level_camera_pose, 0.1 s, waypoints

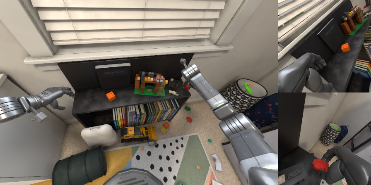R 376 551 488, -5 98 17, 96 0 28, 26, tips 16 27 124, 23 68 125, 6 68 125, -10 40 58, -21 40 52. L -337 505 300, 10 96 24, -37 26 -89, 57, tips 14 -11 124, 21 -82 125, 4 -82 125, -13 -83 121, -28 -85 109. Camera 628, 6 80 60, 100 -7 0
R594638372495598517596500528026t500500500i500500500m500500500r500500500l500500500 L416626325510596524463526411057t500500500i500500500m500500500r500500500l500500500

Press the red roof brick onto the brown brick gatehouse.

R587627371492598516588499548011t502527490i499486496m500487495r500501498l500501499 L416626325509597525463526411058i500499500r500499500
